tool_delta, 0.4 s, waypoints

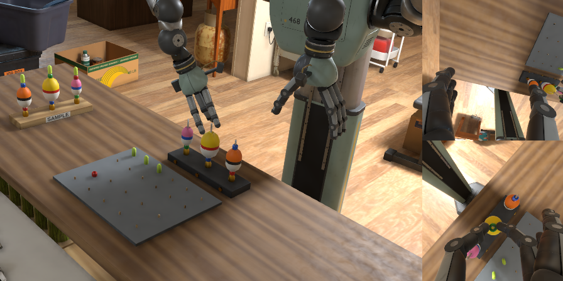R 52 650 1394, 50 86 -4, -5 -2 -100, 11, tips 0 -15 145, 23 89 139, 0 14 147, -23 87 141. L 249 498 1084, 0 100 0, -82 0 57, 126, tips 0 76 145, 23 -74 147, 0 -74 147, -23 -74 147. Base. Camera 844, 4 46 88, 100 -8 0

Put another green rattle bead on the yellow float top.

R494499514499500500489t500505498i500500500m500493497r500501499 L500500500 B500500500
